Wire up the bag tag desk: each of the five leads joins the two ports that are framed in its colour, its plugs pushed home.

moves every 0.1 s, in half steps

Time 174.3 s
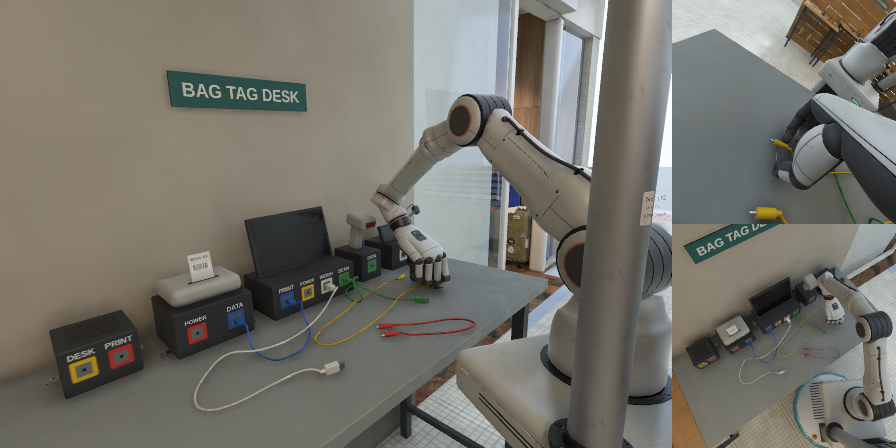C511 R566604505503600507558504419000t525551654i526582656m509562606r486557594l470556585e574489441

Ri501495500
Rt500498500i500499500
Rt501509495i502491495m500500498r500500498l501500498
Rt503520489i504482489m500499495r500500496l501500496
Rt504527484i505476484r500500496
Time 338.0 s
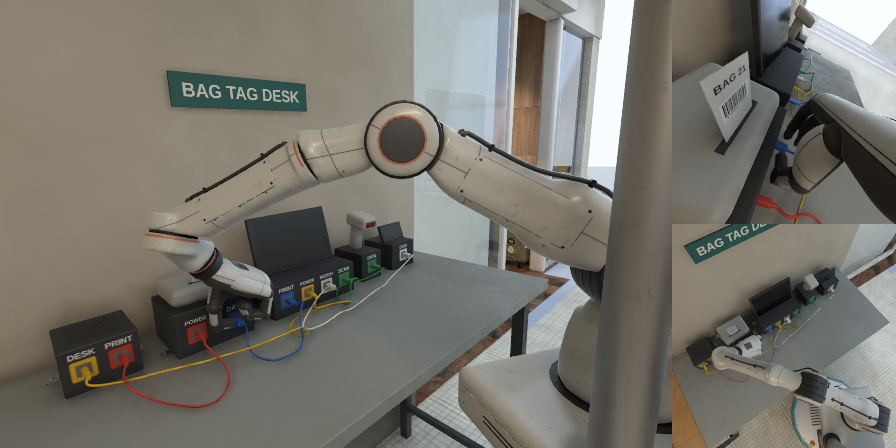C511 R444595441486598517579500561015t524540655i524593657m509562605r486557594l470555584e523497382

R501508499
hold
hold
R503498500t500503500i500497500
Rt500505500i500494500
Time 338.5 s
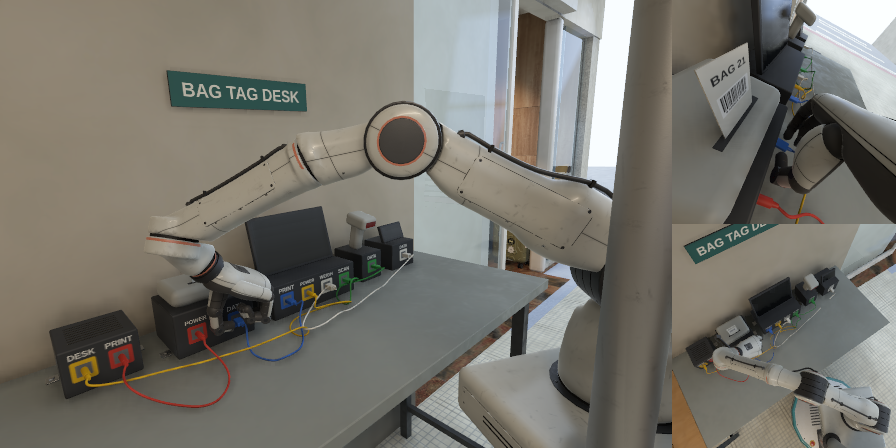C511 R444596440486598517579500561013t524542655i525591657m509562605r486557594l470555584e523498382

hold
Rt500503500i501494500
Ri501494499
Rt500502500i501494499
Rt500503500i500494500
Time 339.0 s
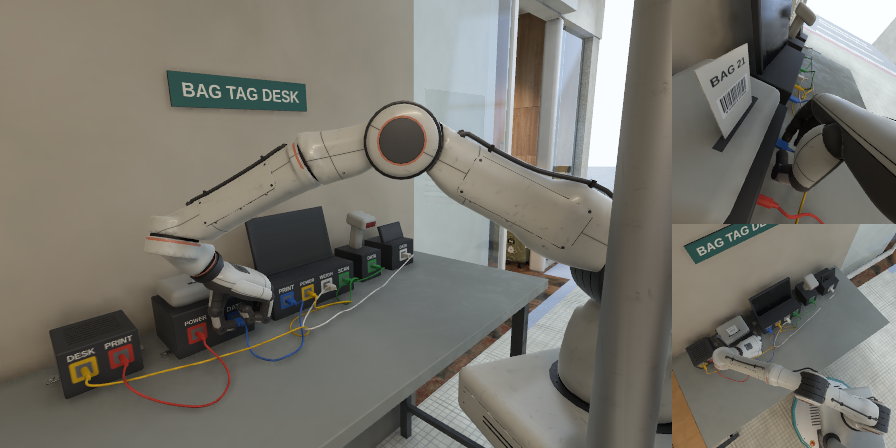C511 R444596440486598517579500561005t524546655i526583657m509561605r486557594l470555584e523498382

Rt500504500i500495500
Rt501504497i501495497
Rt502515492i503486490m500500497r500501497l500501497
Rt503524486i505477484m500500495r500500496l501501496
Rt503526486i505475484r500500496
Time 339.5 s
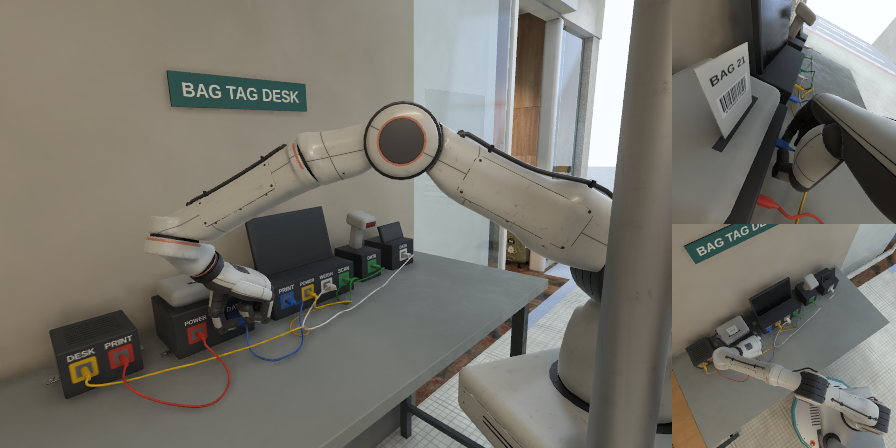C511 R444596440486598517579500561001t525549653i526581655m509562602r486557591l470556582e523498382

Rt503527487i505474485m500500495r500500496l501501496
Rm500500496r500500496
Rt504526487i505474484m500500496r500501496l501501497
Rm500500496r500501496l500501497
Rm500500496r500501496l500501497
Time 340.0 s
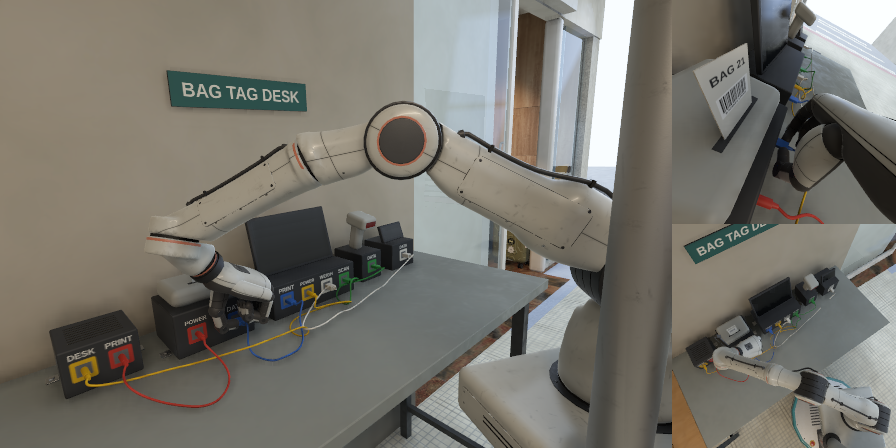C511 R444596441486598517579500561000t524550653i526581656m509562594r486558584l470558576e523498382

Rm500500496r499501496l500501497
Rm500501496r499501497l500501497
hold
Rm500502498r500502498l500501498
hold
hold
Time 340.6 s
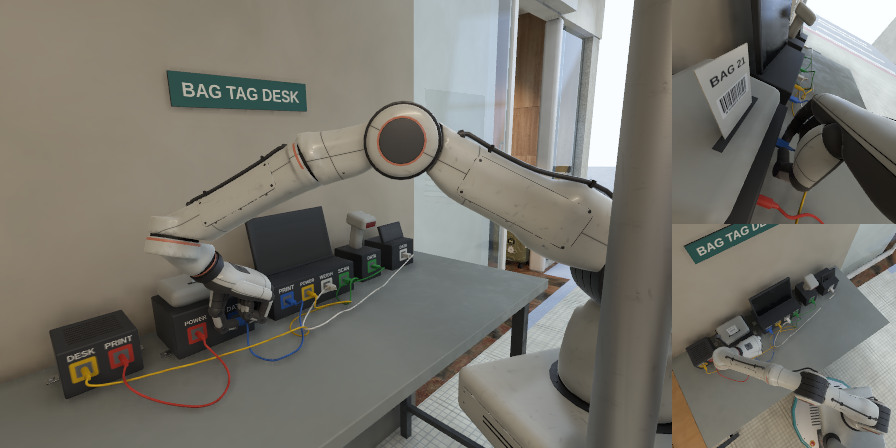C511 R444596441486598517579500561001t524550653i526581656m509564589r486560580l469560572e523498382

R500498503500504500500
R497498506500506500500
R495498509500506500500
R493498513500506503500
R492498514500506503500
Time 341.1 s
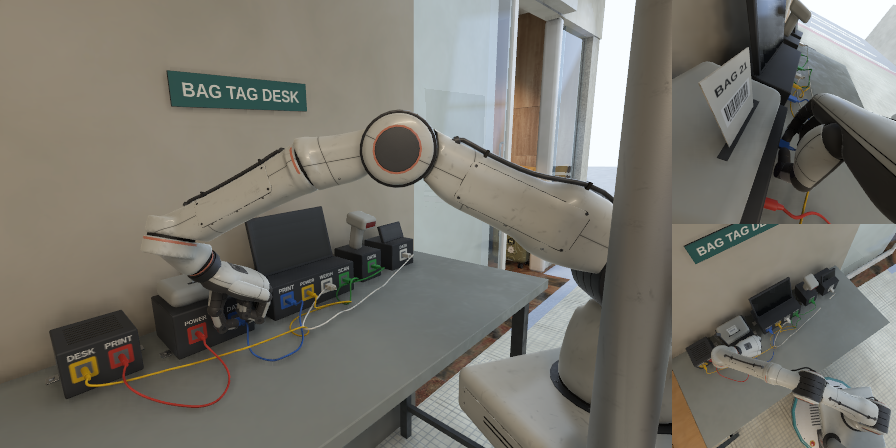C511 R443596441487597518583501556001t522551653i526581656m509564589r486560580l469560572e522500383

R491498516500506500500
R491498516500506500500
R491498516500506500500
R491496516
hold
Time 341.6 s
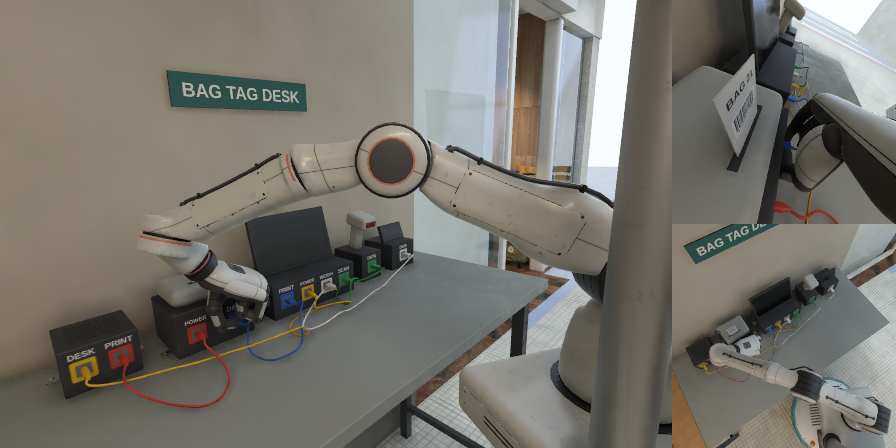C511 R443596442488597519586501551000t519551652i526581656m509564589r486560580l469560572e520504384

hold
R497496509500494500500
R500496506500492500500
R504498501499490499500
R507498498499490499500
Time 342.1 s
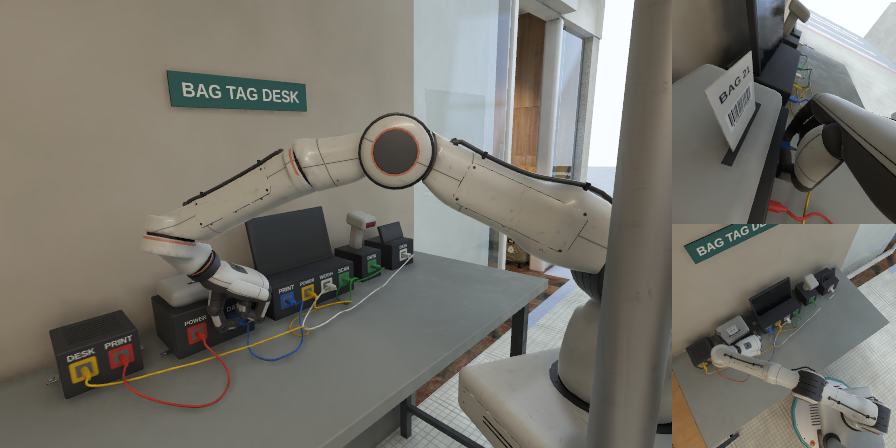C511 R443596442486597518583501556000t520551653i526581656m509564589r486560580l469560572e521501383

R510498498499492499500
R511498494500492500500
R511498494
hold
Rt504526486r499501499
hold
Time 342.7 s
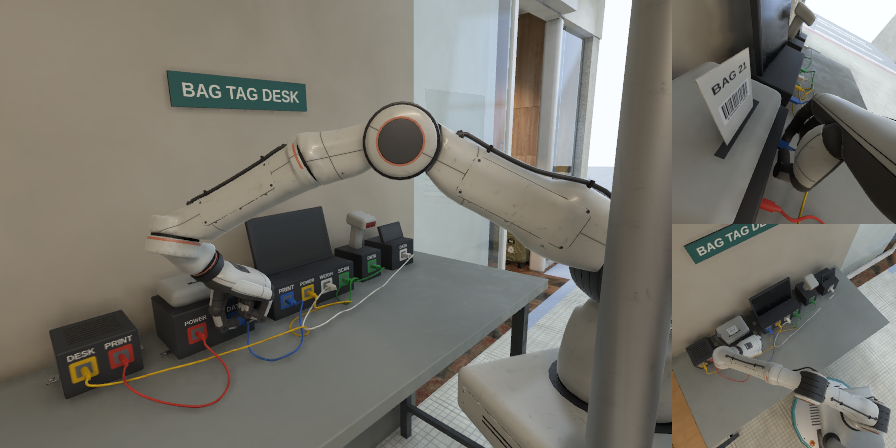C511 R444595442486597518580501560001t523550654i526580656m509564589r486560580l469560572e523498383

hold
R504500498
R501500501t503520490i504480489
R501500501500500500500t501507497i501493497
Rt501499500i500499500
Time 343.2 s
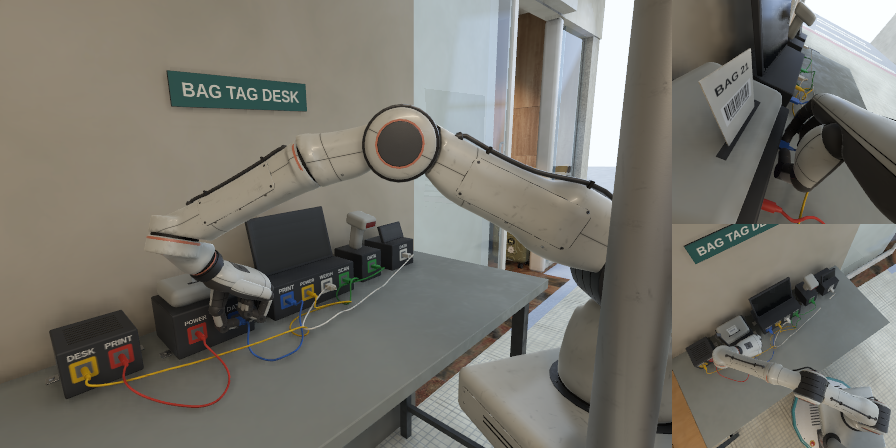C511 R443595442486597518580500560002t521550653i526581657m509564589r485561579l469560572e523499383

Rt501499500i500501500
R501500499t501499500i500501499
Rt501498500i500502499
Rt501495500i499507499m500499502r500499502l500499502
Rt502492500i499510499m500499508
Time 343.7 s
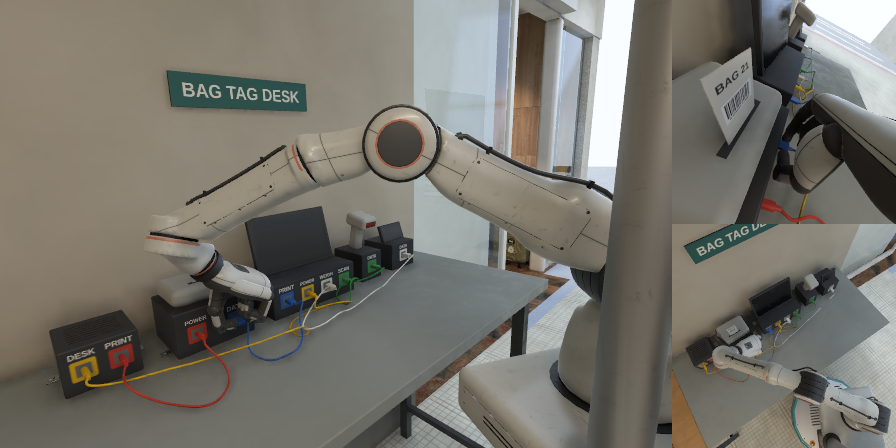C511 R443596442486597518580500560008t522545654i525585656m509564590r485560580l469559572e523499383

Rt502495500i499508500m500497511r500497509l501497507
Rt501499501i499503501m500498510r500498506l502496506
Ri500499501m500500508l501498507
Rr500500503l501499505
Ri500499500l500501504
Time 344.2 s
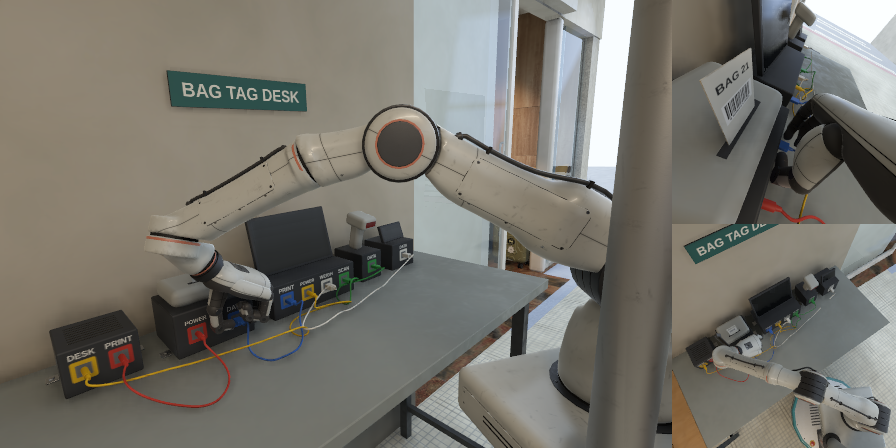C511 R443596442486597518580501560014t524541655i524592657m509561604r486558588l469555581e523499383

R503498500m500500502r500500503l501500503
R503494500t500499500i500501500m500500501r500500503
R504492498r500500503
R506488497r500500503
R510474490
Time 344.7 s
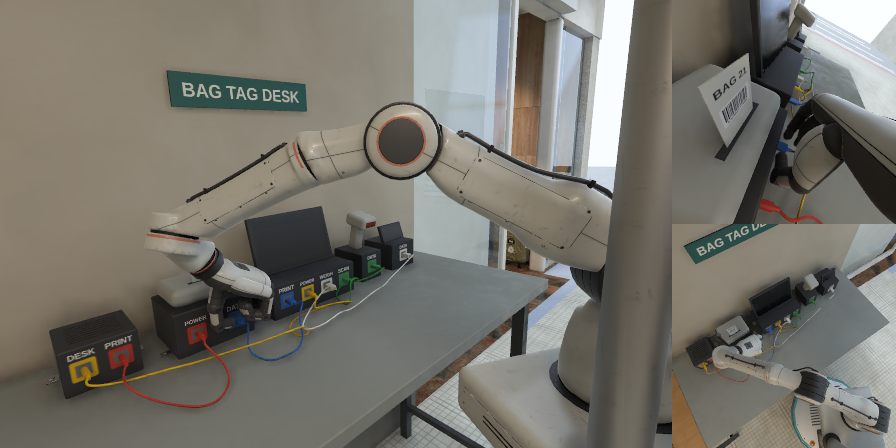C511 R444594442486597518580501560015t524541655i525593657m509562605r486558592l470555584e523497383

R518460481
R537448458
R553442437
R564442423
R571448418
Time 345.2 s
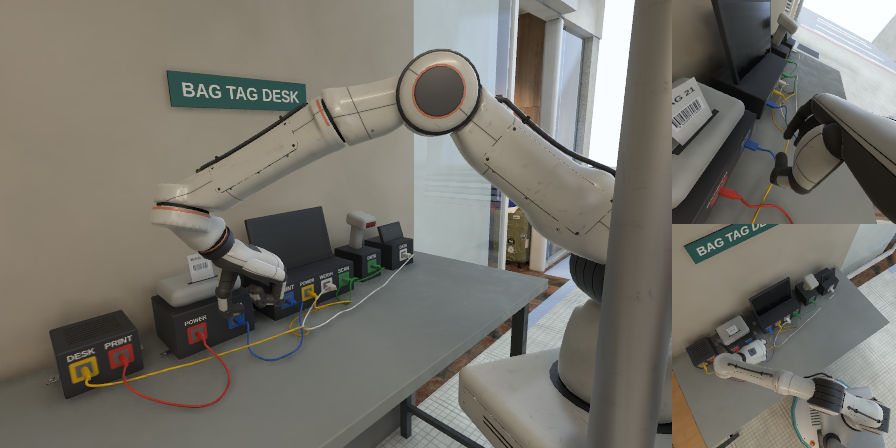C511 R454581429485597518580501560015t524541655i525593657m509562605r486558594l470555584e535482376

R575450414
R570452420
R559460432
R544472450498500496500
R529486469
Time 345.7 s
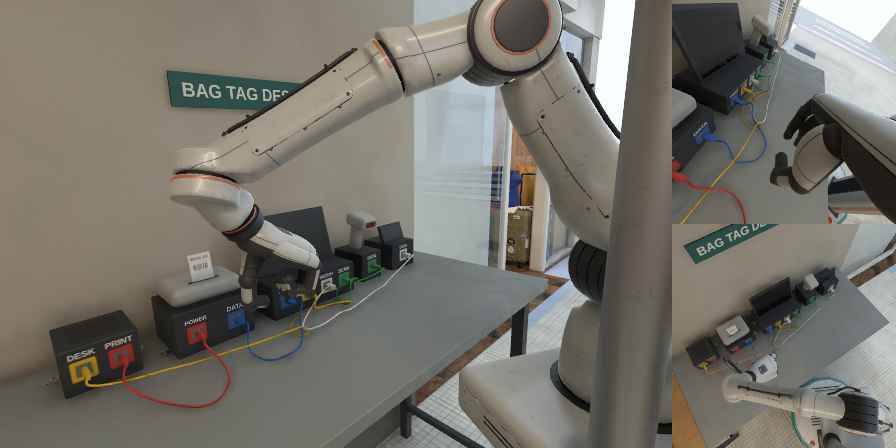C511 R469570411485597518580501560015t524541655i525593657m509562605r486558594l470555584e552468368

R515492484
hold
hold
R501500501500500500500
R503500500
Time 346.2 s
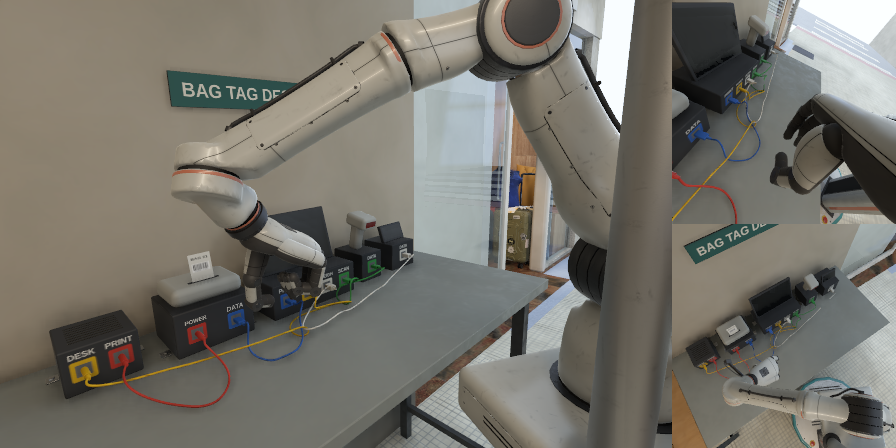C511 R472568408486597518580500560015t524541655i525593657m509562605r486558594l470555584e553467367

hold
hold
hold
hold
hold
